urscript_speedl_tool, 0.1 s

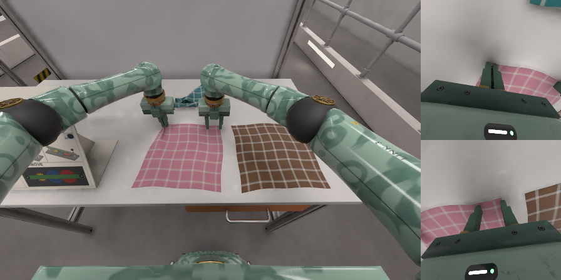R 15 462 435, 1 100 -1, 100 -1 0, 41. L -189 462 447, 1 100 0, 100 -1 0, 2. Base. Head 0 52. Camera 1325, 0 79 62, 100 0 0

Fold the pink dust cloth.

speedl(in_tool([0.004, -0.011, -0.001, 0.00, 0.00, 0.00]), a=5) # right
rq_move(162) # right
speedl(in_tool([0.000, 0.000, 0.000, 0.00, 0.00, 0.00]), a=5) # left
rq_move(255) # left
set_base([0.000, 0.000, 0.00])
set_head([0.00, 0.00])
